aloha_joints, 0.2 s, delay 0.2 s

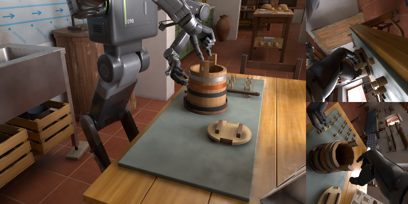R joints 108 14 -113 120 -128 34 -153, 343 107 1063, 43 7 -90, -11 99 2, 38, tips 15 10 125, 15 83 126, 6 43 74, -10 40 66, -21 39 60. L joints 23 78 -121 123 -103 -61 56, 162 254 871, 92 4 -38, -4 100 1, 17, tips 15 -31 123, 24 -63 125, 6 -62 125, -10 -40 60, -21 -40 54. Torso joints 392. Base. Camera 858 -789 1315, -61 68 -41, 75 66 -2
[0.403, 1.360, -2.109, 2.144, -1.805, -1.063, 0.972, 0.17, 0.015, -0.031, 0.123, 0.024, -0.063, 0.125, 0.006, -0.062, 0.125, -0.010, -0.040, 0.060, -0.021, -0.040, 0.054, 1.889, 0.252, -1.976, 2.101, -2.232, 0.590, -2.671, 0.40, 0.015, 0.010, 0.125, 0.015, 0.083, 0.126, 0.006, 0.043, 0.074, -0.010, 0.040, 0.066, -0.021, 0.039, 0.060, 0.392, 0.000, 0.000, 0.000]

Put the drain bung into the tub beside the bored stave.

[0.511, 1.458, -2.039, 2.307, -1.553, -0.706, 0.711, 0.02, 0.016, -0.043, 0.120, 0.023, -0.058, 0.124, 0.006, -0.057, 0.123, -0.010, -0.041, 0.058, -0.021, -0.041, 0.052, 1.840, 0.277, -1.922, 2.057, -2.112, 0.626, -2.517, 0.40, 0.015, 0.009, 0.124, 0.015, 0.083, 0.126, 0.006, 0.044, 0.074, -0.010, 0.040, 0.066, -0.021, 0.039, 0.059, 0.392, 0.000, 0.000, 0.000]
